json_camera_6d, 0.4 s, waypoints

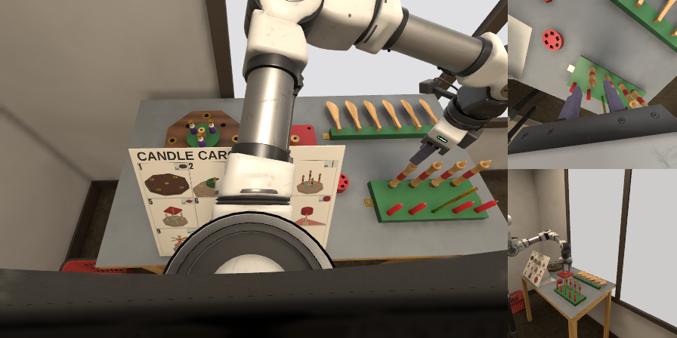R 389 -37 564, 0 49 87, 72 -60 34, 40. Base. Head -2 60. Camera 653, 0 -50 -87
{"arm": {"position": [0.389, -0.037, 0.564], "rotation": [-0.695, -0.627, 0.352, 0.719, -0.604, 0.343], "gripper": 0.040}, "base": [0.000, 0.000, 0.000], "head": [-0.033, 1.047]}

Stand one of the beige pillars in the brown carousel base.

{"arm": {"position": [0.396, -0.032, 0.565], "rotation": [-0.694, -0.627, 0.354, 0.720, -0.606, 0.340], "gripper": 0.040}, "base": [0.000, 0.000, 0.000], "head": [-0.033, 1.047]}
